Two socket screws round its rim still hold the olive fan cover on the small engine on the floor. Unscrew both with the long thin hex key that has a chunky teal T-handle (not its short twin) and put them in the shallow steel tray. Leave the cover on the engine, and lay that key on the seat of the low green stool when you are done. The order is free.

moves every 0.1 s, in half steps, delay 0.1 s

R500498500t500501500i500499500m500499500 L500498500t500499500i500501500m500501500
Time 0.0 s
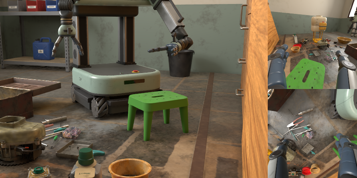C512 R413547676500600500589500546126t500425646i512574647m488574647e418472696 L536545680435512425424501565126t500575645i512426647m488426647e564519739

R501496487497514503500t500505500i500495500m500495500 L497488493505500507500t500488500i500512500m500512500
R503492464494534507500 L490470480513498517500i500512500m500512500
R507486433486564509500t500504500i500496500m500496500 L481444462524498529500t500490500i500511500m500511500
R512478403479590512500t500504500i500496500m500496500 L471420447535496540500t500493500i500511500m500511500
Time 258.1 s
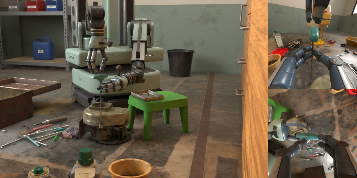C512 R459558609500600498429498430029t500476646i512523646m488523647e456500635 L462580612433511427426500567000t500508645i512492647m488492646e504565680

R507498508504640499500
R507500508502640499500
R507500506502640499500
R503502503500640500500
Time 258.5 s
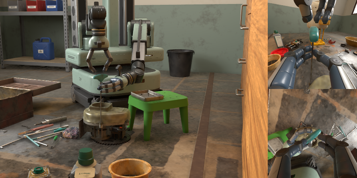C512 R460558611500600500400500501029t500476646i512523646m488523647e457500635 L462580612433511427426500567000t500508645i512492647m488492646e504565680

R503508501500622500500
R501520502500592500500
R500530500500558500500
R500536500500532500500
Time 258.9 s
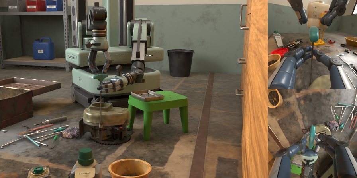C512 R461560611500600500418500558029t500476646i512523646m488523647e457502635 L462580612433511427426500567000t500508645i512492647m488492646e504565680

R500530500
hold
hold
hold
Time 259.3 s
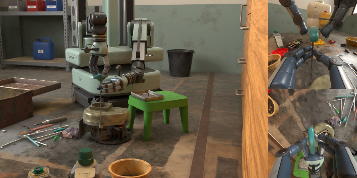C512 R461565611500600500427500569029t500476646i512523646m488523647e457506635 L462580612433511427426500567000t500508645i512492647m488492646e504565680

hold
R503498501500498500500t500506500i500496500m500494500
R503498501500496500500
Rt500506500i500496501m500494500
Rt500506500i500496501m500494500
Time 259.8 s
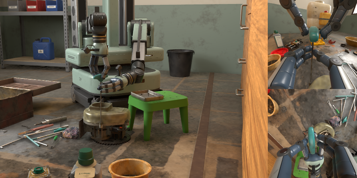C512 R461565611500600500427500568021t500481646i512520646m488518647e457506635 L462580612433511427426500567000t500508645i512492647m488492646e504565680

R501498502t500505500i500495500m500494500
Rt500500499i500494500m500494500
Rt500499499i500494499m500499499
Ri500494499
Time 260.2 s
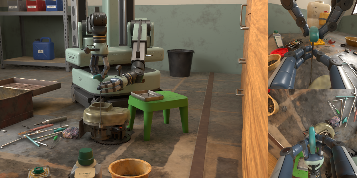C512 R461565611500600500426500567014t500483646i512514647m488514647e457506636 L462580612433511427426500567000t500508645i512492646m488492646e504565680

Rt500502499i500499499m500498499
Rt500510497i500495498m500492498
Rt500518493i500489495m500486495
Rt500522490i500484493m500483493
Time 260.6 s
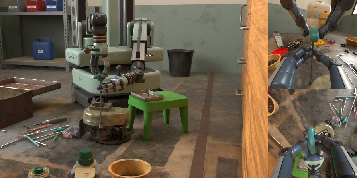C512 R461565611500600500426500567013t500483645i512513646m488513647e457506636 L462580612433511427426500567000t500508645i512492646m488492646e504565680

R500496500500492500500m500483493
R500496500500478500500
R500496500500448500500
R502496499500412500500
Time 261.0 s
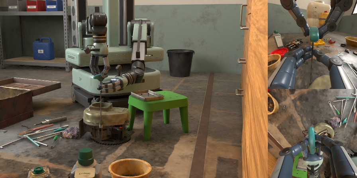C512 R461565611500600500422500562010t500485645i512512646m488512646e457506635 L462580612433511427426500567000t500508645i512492646m488492646e504565680

R502496499500382500500
R502496499500366500500
R502498499499360498500
R502498499499358498500
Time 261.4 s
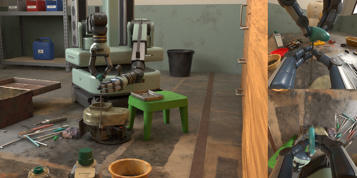C512 R461565611500600501401500513010t500484645i512512646m488512646e457506635 L462580612433511427426500567000t500508645i512493646m488492646e504565680

R500498500499358498500
R500496500500358500500
R500496500500356500500
R502496499500356500500
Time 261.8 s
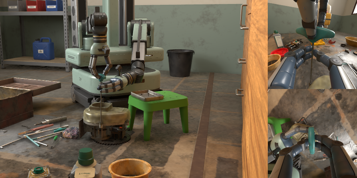C512 R461565611500600500428500430010t500484645i512512646m488512646e457506635 L462580612433511427426500567000t500508645i512494646m488492646e504565680

R500496500500356500500
R500496500500358500500
R500496500500358500500
R500496500499358498500
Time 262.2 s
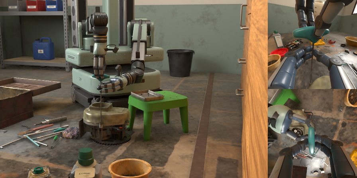C512 R462565611500600500501500400010t500484645i512512646m488511646e458506636 L462580611433511427426500567000t500508645i512495645m488493646e504565680

R498496501499358498500
R498496501500358500500
R497496499500356500500
R497496499500356500500
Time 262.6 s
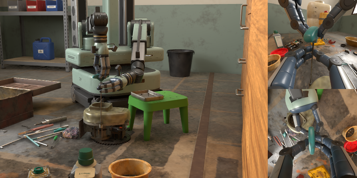C512 R462565611500600500573500432010t500484645i512512646m488512646e458506636 L462580611433511427426500567000t500508645i512495645m488493646e504565680

R497496499500356500500
R496496500500358500500
R496496500500358500500
R496496500500358500500m500483492
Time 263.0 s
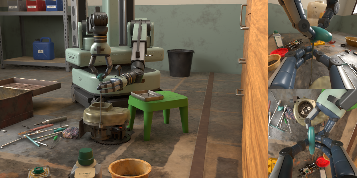C512 R462565612500600500600500506010t500485645i512513646m488512647e457506636 L462580611433511427426500567000t500508645i512495645m488493646e504565679

R497496497500374500500 Li500503499
R497498497500402500500
R497498497500436500500
hold
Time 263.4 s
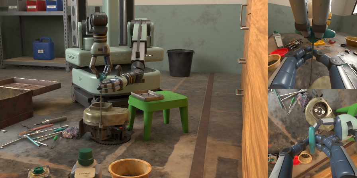C512 R462565612500600500574499567010t500485645i512513647m488512647e457506636 L462580611433511427426500567000t500507645i512495646m488493646e504565679

hold
hold
Rt500519491m500481491
R497496499498500501500
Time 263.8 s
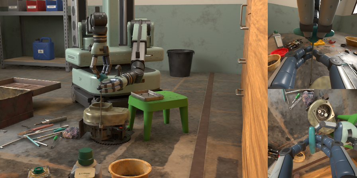C512 R462565612500600501567499574010t500485645i512513647m488512647e457506636 L462580611433511427426500567000t500507645i512495646m488493646e504565680

hold
hold
L500498500
hold
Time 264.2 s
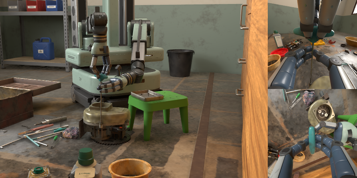C512 R462565612500600500567500574010t500485645i512513647m488512647e457506636 L462580611433511427426500567000t500507645i512495646m488493646e504565680

hold
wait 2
L500498500
hold
Lt500494497m500506498
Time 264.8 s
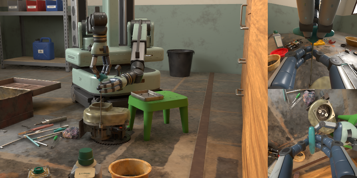C512 R461565612500600500567500574010t500485645i512513647m488512647e457506636 L461580611433511427426500567000t500506645i512495646m488493646e503565679

hold
Li500503499
R499498498 Lt500497499i500502499m500503499
Lt500499500i500501500m500500499
R499498496 Lt500502500i500498500m500498500
Lt500503500i500496500m500497500
hold
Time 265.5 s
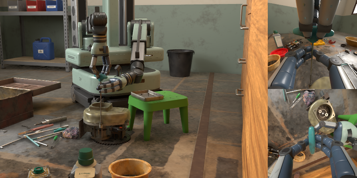C512 R461565611500600500567500574010t500485645i512513646m488512646e457506636 L461580611433511427426500567000t500507645i512495646m488492646e503565679

hold
hold
hold
Lt500496501i500503501m500504501
hold
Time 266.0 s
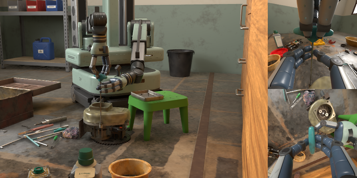C512 R461565611500600500567500574010t500485645i512513646m488512646e457506636 L461580611433511427426500567002t500510645i512491646m488490646e504565679

Lt500496500i500504500m500504500
Li500501499m500502499
Lt500497498i500502499m500503498
Lt500495498i500503499m500504498
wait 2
Lt500498499i500501499m500502499
Lt500501500i500499500m500501500
Lt500502500i500498500m500498500
Lt500504500i500496500m500496500
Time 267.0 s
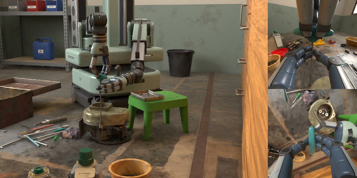C512 R461565611500600500567500574010t500485645i512513646m488512646e457506636 L461580611433511427426500567000t500508646i512493647m488492647e503565679

Lt500504500i500496500m500496500
hold
Rt500518492i500485494m500480491 Lm500500499
Lm500501500
L503498503t500500499m500501500
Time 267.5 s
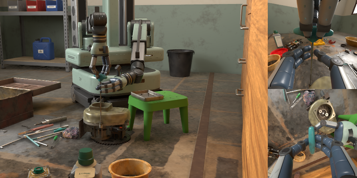C512 R461565611500600500567500574010t500485645i512512646m488512646e457506636 L461580611433511427426500567006t500512646i512489647m488489646e504565679

L510498509
L513498512
hold
hold
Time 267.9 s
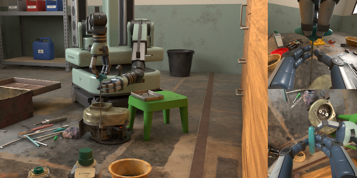C512 R461565611500600500567500574010t500485645i512512646m488512646e457506636 L463580612433510427426500567006t500512645i512489647m488489647e505565681

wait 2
Lt500496500i500505500m500505500
hold
Lt500496500i500506500m500505500
Lt500499500i500502499m500501499
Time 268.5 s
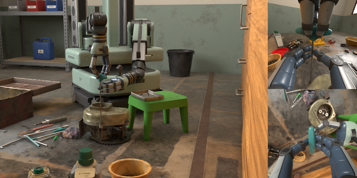C512 R461565611500600500567500574010t500485645i512512646m488512646e457506636 L463580613433511427426500567001t500509645i512491647m488492647e505565681

Lt500498498i500503498m500502498
Lm500502499
Lt500497499i500504499m500502500
hold
Li500504499
Lm500502499
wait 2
Lt500499500i500502499m500501500
Lt500499500i500501500m500500501
Lt500502500i500498500m500498500
Lt500504500i500496500m500496500
hold
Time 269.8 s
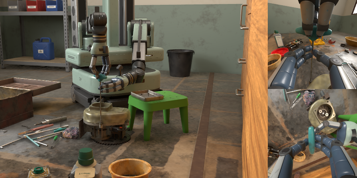C512 R461565611500600500567500574010t500484645i512512646m488511646e457506636 L463580613433511427426500567001t500510645i512490647m488492647e505565681

Lt500501500i500498500m500498500
Lt500501500m500498500
hold
L499498498
L496498495i500500499
hold
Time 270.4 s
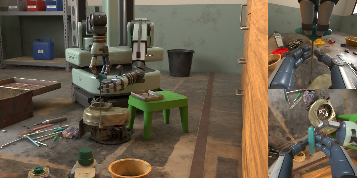C512 R461565611500600500567500574010t500484645i512512646m488511646e457506636 L463580612433511427426500567006t500512645i512489647m488489647e505565681

L496498495
hold
hold
hold
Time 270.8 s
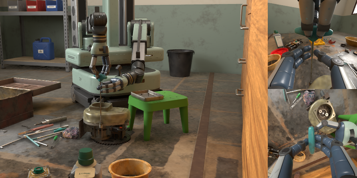C512 R461565611500600500567500574010t500484645i512512646m488511646e457506636 L462580612433511427426500567006t500512645i512489646m488489647e504565680

Lt500496500i500504500m500505500
Rt500519491i500486495m500480490
Lt500495500i500504500m500505500
Lt500499500i500501500m500502499
Lt500496498i500502499m500504498
hold
Lt500495498i500503499
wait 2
Rt500511496i500492497m500489495
Rt500501500i500499500m500499500
Rt500498500i500502500m500502500
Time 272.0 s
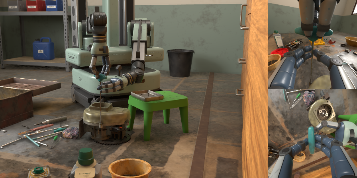C512 R461565611500600500567500574012t500483646i512512647m488512647e457506636 L462580612433511427426500567001t500510646i512491647m488492647e504565680

Rt500496500i500504500m500504500
Rt500493499i500509499m500509499
Rt500493500m500508500
Rt500498500
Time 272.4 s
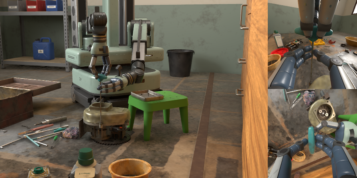C512 R461565611500600500567500574023t500478645i512518646m488518646e457506636 L462581612433511427426500567001t500510646i512491647m488492647e504565680

Ri500502500
R500490500500502500500
R500476500500506500500
R500464500500516500500
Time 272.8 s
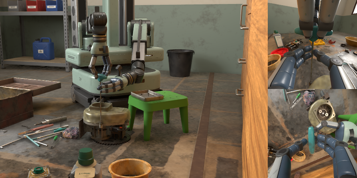C512 R461565611500600500568500574027t500477646i512522646m488521647e457506636 L462580612433511427426500567001t500510646i512491647m488492647e504565680

R500460500500532500500
R500466500500560500500
R501476502500592500500
R501486502500618500500
